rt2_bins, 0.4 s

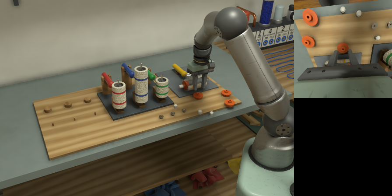R 378 -274 75, 0 0 -100, 71 70 0, 34. Base. Camera 144 996 825, 30 -79 -54, -94 -35 -1

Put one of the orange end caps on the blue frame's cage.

0 128 128 121 128 129 129 177 128 128 128
